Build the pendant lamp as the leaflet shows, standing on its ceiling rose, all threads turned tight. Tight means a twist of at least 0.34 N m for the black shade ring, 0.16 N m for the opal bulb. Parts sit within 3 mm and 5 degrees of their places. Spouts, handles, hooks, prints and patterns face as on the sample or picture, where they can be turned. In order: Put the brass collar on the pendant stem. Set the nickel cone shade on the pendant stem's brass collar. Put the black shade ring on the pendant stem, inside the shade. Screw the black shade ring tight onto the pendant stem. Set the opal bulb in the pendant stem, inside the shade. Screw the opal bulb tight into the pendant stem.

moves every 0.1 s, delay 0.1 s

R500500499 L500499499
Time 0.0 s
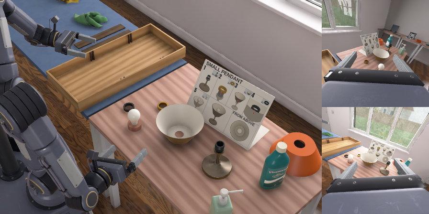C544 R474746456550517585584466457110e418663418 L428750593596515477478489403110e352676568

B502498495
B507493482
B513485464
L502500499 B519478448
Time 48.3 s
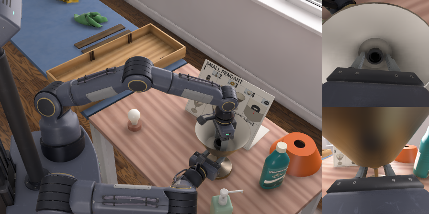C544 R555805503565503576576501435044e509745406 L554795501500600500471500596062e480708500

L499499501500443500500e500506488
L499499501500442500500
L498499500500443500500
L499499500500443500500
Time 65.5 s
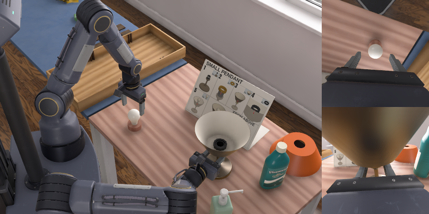C544 R555805504565503576576501435044e509745406 L470804558500600500423500564085e446675532

L500521501
L500520501501500500500
L500518500
L499515499
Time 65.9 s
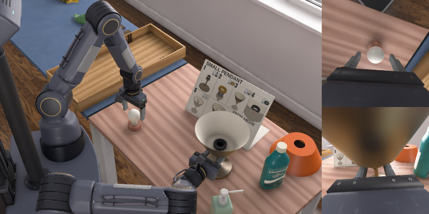C544 R555805503565503576576501435044e509745406 L471812558500600500423500564085e452680535

L499512499
L499510500
L500506500
hold
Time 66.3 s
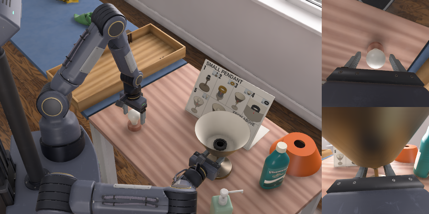C544 R555805503565503576576501435044e509745406 L471817558500600500423500564085e456684538

hold
L499499499500500500466
hold
hold
hold
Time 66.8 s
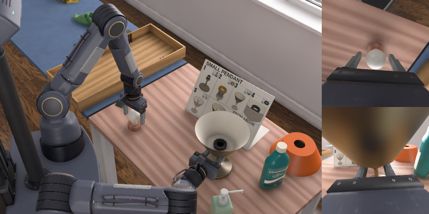C544 R555805504565503576576501435044e509745406 L471818558500600500423500564075e456684539

hold
hold
hold
hold
L499487500
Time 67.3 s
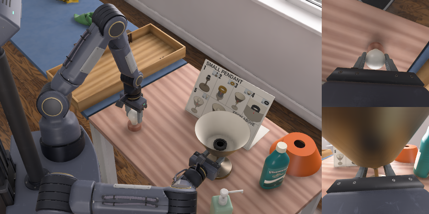C544 R555805504565503576576501435044e509745406 L471818558500600500423499564052e457684539

L500474499
L504461496500496500500
L509455493500491500500
L517449488500484500500
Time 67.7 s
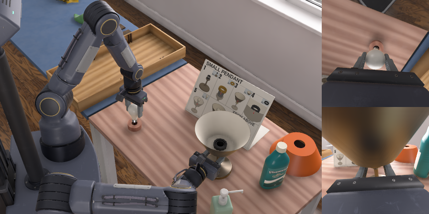C544 R555805504565503576576501435044e509745406 L472806557500600500421500561052e451678533

L522448484500478500500e481483456
L526446482500475500500
L528445481500474500500
L530446480500473500500
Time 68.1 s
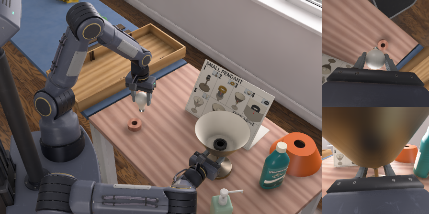C544 R555805504565503576576501435044e509745406 L483782550500600500405500530052e439669513

L533448478500472500500
L537455475500472501500
L542460472500471500500
L546468468500471500500
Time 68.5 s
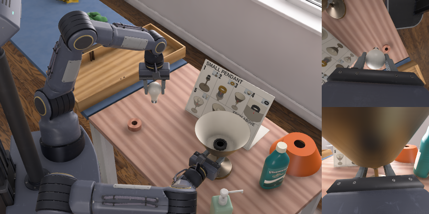C544 R555805504565503576576501435044e509745406 L495765541499600500400499496052e438669503

L549475467500471500500
L551484466500472500500
L552491465499473500500
L553496464499473499500
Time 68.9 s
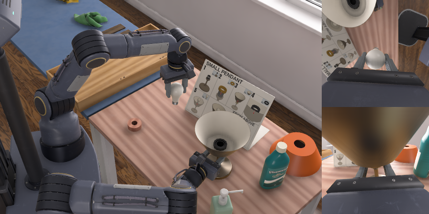C544 R555805503565503576576501435044e509745406 L516755527499600500410499456052e448676491

L551499465500474499500e536535486
L552500464500475499500e537538491
L551500466500475500500e537539500
L549504468499474499500
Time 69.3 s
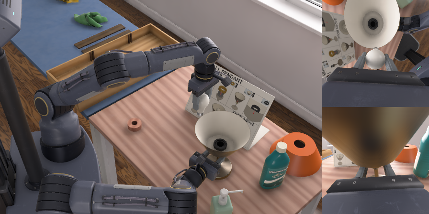C544 R555805503565503576576501435044e509745406 L537755512499600500431499427052e462690484

L544512471500474499500
L529525481500476499500
L516535489500477500500
L506537497499481499500
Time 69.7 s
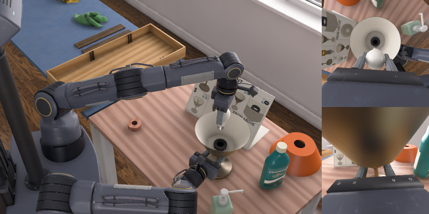C544 R555805503565503576576501435044e509745406 L553762501499600500461500408052e475705487

L501533500500487499500
L499526501500493499500
L499517501500497499500
L499509501
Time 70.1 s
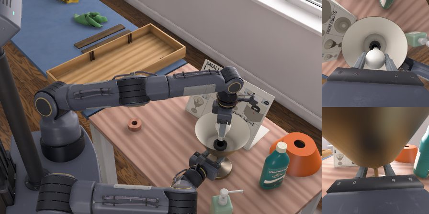C544 R555805503565503576576501435044e509745406 L554775501499600500477500403052e477711484

hold
L499500500500500500500
hold
hold
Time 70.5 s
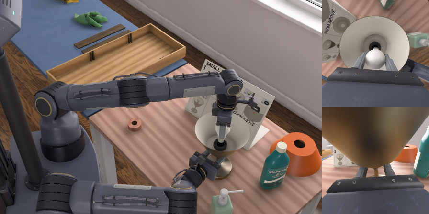C544 R555805503565503576576501435044e509745406 L554777500500600500478500403052e477711484

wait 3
L498499502
hold
L498499501
hold
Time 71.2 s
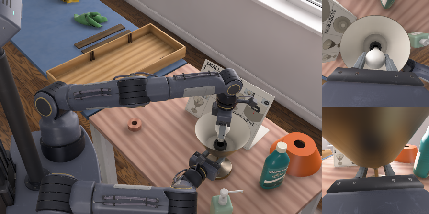C544 R555805503565503576576501435044e509745406 L553777501500600500478499403052e477711484

hold
L499504501
L499509502
L499511502
L498509501e502509496
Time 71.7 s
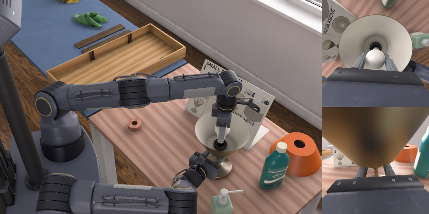C544 R555805503565503576576501435044e509745406 L554779501500600500478500403052e477712484

L498507500e502507497
L499507499
L499506500500500499500
L499505501500503499500
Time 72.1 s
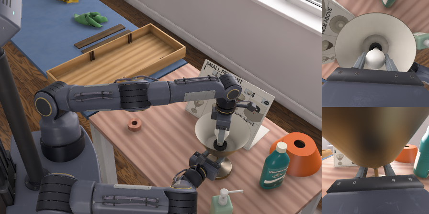C544 R555805503565503576576501435044e509745406 L554783501500600500478500403052e478714483

L499502500500522500500
L499500500500542500500
L499499500500552500500
L499499500500554499500e501497506
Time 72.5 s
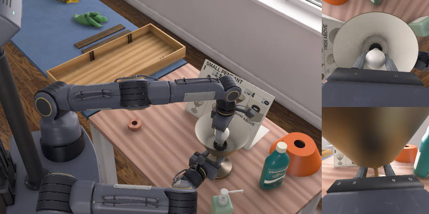C544 R555805503565503576576501435044e509745406 L554784501500600500443500418052e478713483

L500500500500555500500
L499499500500555500500
L499499500500556500500
L499498500500556499500e501497506
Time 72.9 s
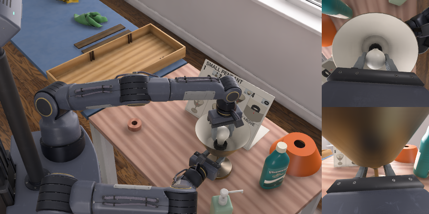C544 R555805503565503576576501435044e509745406 L554784501500600500402500482052e478711486

L499498500500555500500
L499498499500556500500
L499498499500555500500
L498498499500555500500
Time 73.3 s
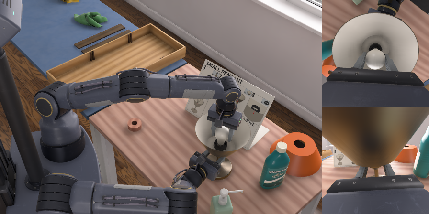C544 R556805503565503576576501435044e509745406 L554785501500600500418500557052e478709488

L498498499500555500500e501498507
L498498499500554500500
L498498499500554500500
L498498500500556500500
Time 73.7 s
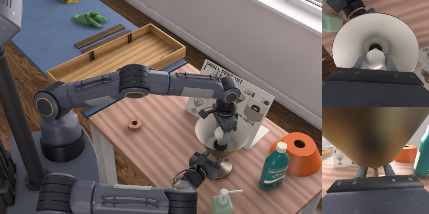C544 R555805503565502576576501435044e509746406 L554785501500600500481500598052e477707491

L497498500500556500500
L497498500501556500500e501498507
L497498500501556500500
L498498500500556500500
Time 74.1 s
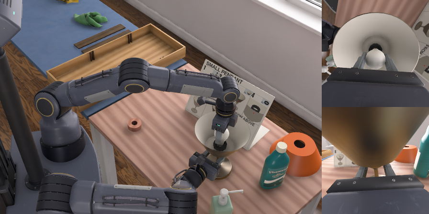C544 R555805503565502576576501435044e509746406 L553785501500600500556500583052e477705495

L498498500500556500500
L498498500500554500500e501500507
L498498500500554500500
L498498500500555500500
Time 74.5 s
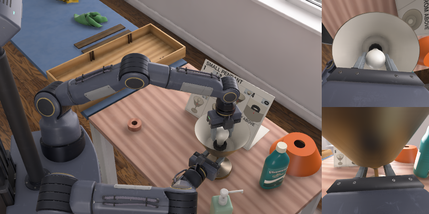C544 R555805503565502576576501435044e509746406 L553785501500600500598500519052e478704499

L498498501500555499500
L498498501500555499500
L498498501500554500500
L498498501500555500500e502502509
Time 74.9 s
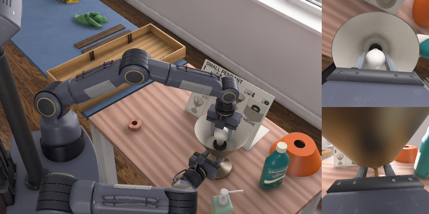C544 R555805503565502576576500435044e509745406 L553785501500600500583500443052e478703504

L498498501500555500500
L498498501500552500500
L499498501500533500500
L499498501500513500500
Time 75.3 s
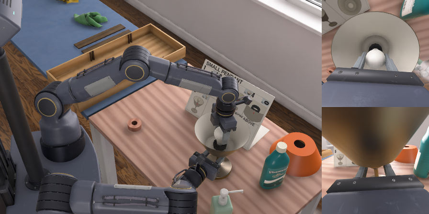C544 R555805503565503576576501435044e509745406 L553785501500600500523500403052e478703508

L498498501500502500500
hold
hold
L498498500500500500513
hold
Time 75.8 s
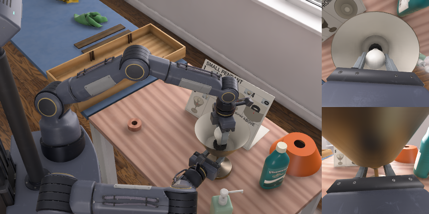C544 R555805504565503576576500435044e509745406 L553785501500600500518500402052e478703508

hold
hold
L499500501500495500500
L499501501500475500500
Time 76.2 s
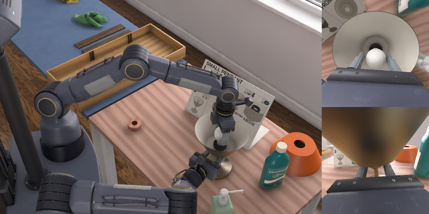C544 R555805503565502576576501435044e509746406 L553784501500600500518500402065e478703508

L499500500500454500500
L499500499500442500500e501504486
L499499499500439500500
L499499499500439500500
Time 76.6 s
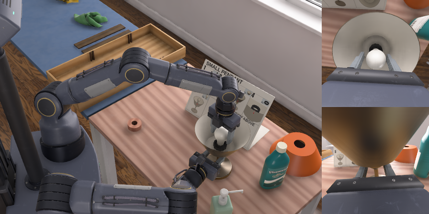C544 R555805503565502576576501435044e509746406 L553785501500600500574500433065e478703505

L499499500500440500500
L499500500500440500500
L499500500500440500500e501505487
L498499500500439500500
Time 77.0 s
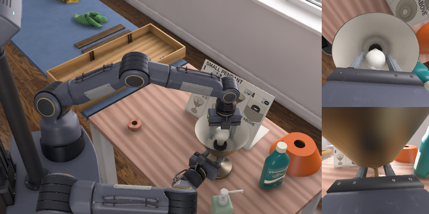C544 R555805503565503576576501435044e509746406 L554785501500600500599500512065e478704501

L498499500500437500500
L498500500500438500500
L499500500500440500500
L499499500500438500500e502508489
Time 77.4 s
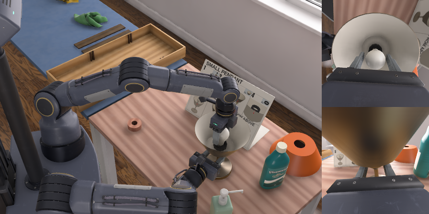C544 R555805503565503576576501435044e509746406 L553785501500600500553500585065e478705496

L499499500500439500500
L499499500500440500500
L499499500500438500500
L499499500500440500500e501508491
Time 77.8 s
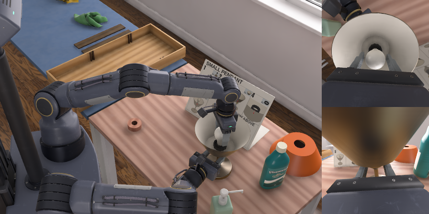C544 R555805503565503576576501435044e509745406 L554785501500600500471500596065e478707492

L499499501500438499500
L499499500500439499500
L498499500499439500500
L498500500499438500500e502510492
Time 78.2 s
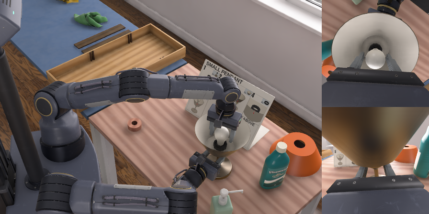C544 R555805503565503576576501435044e509745406 L554785501500600500408500539065e478709488

L499499501500439500500
L499499500500439500500
L499499500500438500500
L499499500500438500500
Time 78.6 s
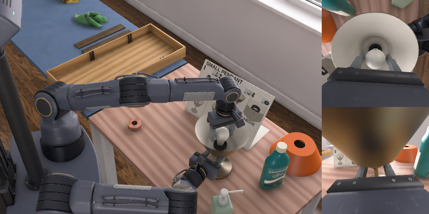C544 R555805503565503576576501435044e509745406 L554785501500600500411500455065e478712485

L499499501500438500500e502510494
L499499501500439500500
L498500500500443500486
L499499500500464500500
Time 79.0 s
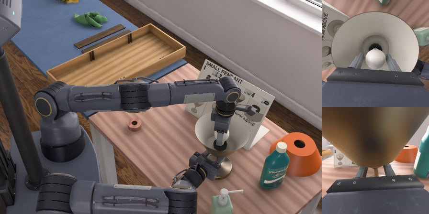C544 R555805503565503576576501435044e509745406 L554785501500600500487500401065e478715482

L499499500500486500500
L499499501
L498500501500504500500
L498500501500524500500
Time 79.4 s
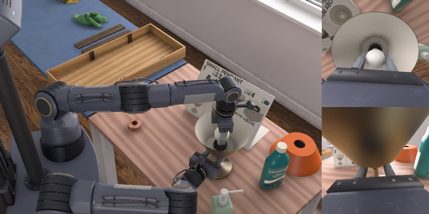C544 R555805503565503576576501435044e509745406 L554785501500600500499500400052e478715482

L498500501500546500500e501499504
L498500501500560499500
L499500501500562499500
L499500501500562500500
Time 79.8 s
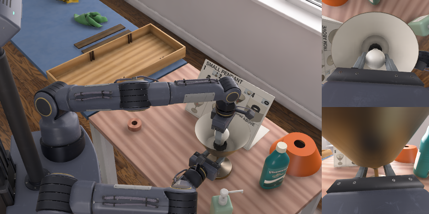C544 R555805503565503576576501435044e509745406 L554785501500600500439500421053e478714483

L499500501501561500500e501498507
L498500501500561499500
L498500500500562500500
L499500500500561500500
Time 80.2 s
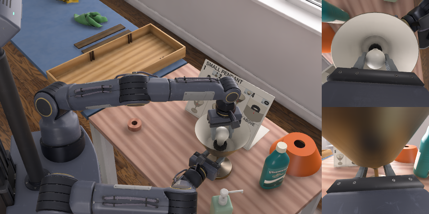C544 R555805503565503576576501435044e509745406 L554785501500600500400500506052e478710487

L499500500500562500500e501498507
L498500501500561499500
L498500500500560499500
L499500500500561500500
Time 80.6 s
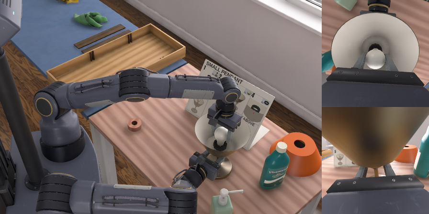C544 R555805503565503576576501435044e509745406 L554785501500600500432500573052e478709489

L499501500500562500500
L498501500500561500500e502499509
L498501500500561500500
L498501500500562500500
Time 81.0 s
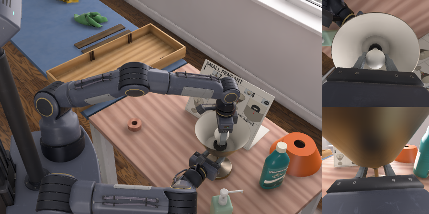C544 R555805503565503576576501435044e509745406 L554785501500600500523500597052e478706494

L498501501500562500500
L498501501500561500500e502500509
L498501501500560500500
L498501500500561500500
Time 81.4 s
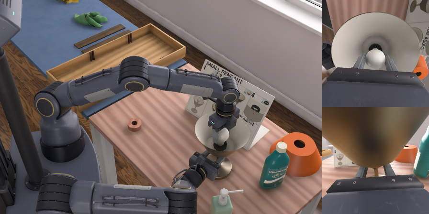C544 R555805503565503576576501435044e509745406 L554785501500600500589500546052e478705498

L498501500500562500500
L498501500500561500500
L498501500500561500500e502501509
L498501500500561500500
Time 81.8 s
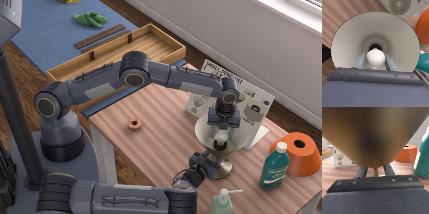C544 R555805503565503576576501435044e509745406 L554785501500600500596500471052e478704502

L498501500500562500500
L498501500500562500500
L498501500500558500500
L498501500500537500500
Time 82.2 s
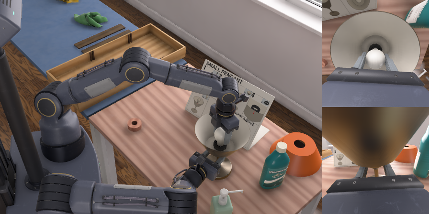C544 R555805503565503576576501435044e509745406 L554786501500600500540500408052e478704506

L498501500500515500500
hold
hold
L498501500500499500513
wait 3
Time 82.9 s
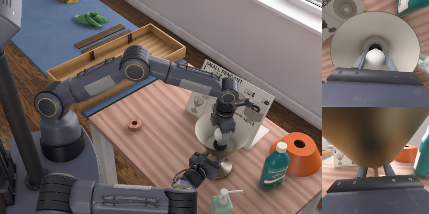C544 R555805503565503576576501435044e509745406 L554786501501600500518500402052e478703508

hold
hold
L499499500500487500500
L499498501500464500500e501502491
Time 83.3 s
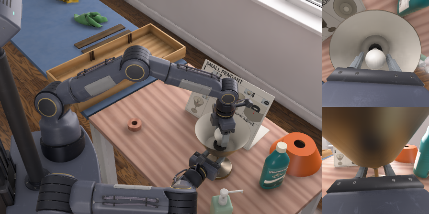C544 R555805503565503576576501435044e509745406 L553786501500600500518500402065e478704508

L499498501500446500500
L499498500500439500500
L499500500500439500500
L499499500500439500500
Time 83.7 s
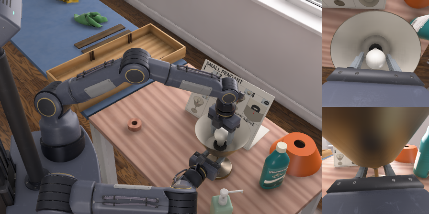C544 R555805503565503576576501435044e509745406 L554786501500600500574500433065e478704505

L499499500500439500500e501505486
L498499500500438500500
L498499499500439500500
L499499500500439500500
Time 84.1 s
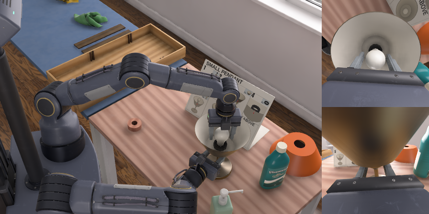C544 R555805503565503576576501435044e509745406 L554786501500600500597500524065e478704498

L499499500500439500500
L499500501500439500500e501507489
L498499501500439500500
L499499500500438500500
